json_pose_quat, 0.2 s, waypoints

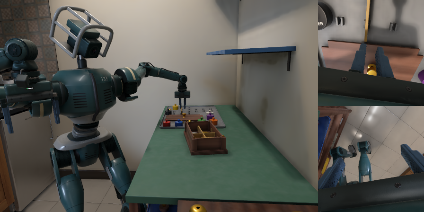R 371 -273 270, 0 0 -100, 0 -100 0, 110. L -83 741 72, -1 0 -100, 78 62 0, 20. Base. Camera 1082 -348 443, -78 58 -22, 61 79 -5
{"right": {"position": [0.371, -0.273, 0.270], "rotation": [0.001, -1.000, 0.000, 0.000], "gripper": 0.110}, "left": {"position": [-0.083, 0.741, 0.072], "rotation": [0.003, -0.436, -0.900, 0.000], "gripper": 0.020}, "base": [0.000, 0.000, 0.000]}

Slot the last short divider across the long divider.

{"right": {"position": [0.372, -0.272, 0.270]}, "left": {"position": [-0.116, 0.760, 0.069], "rotation": [0.003, -0.392, -0.920, 0.000]}}
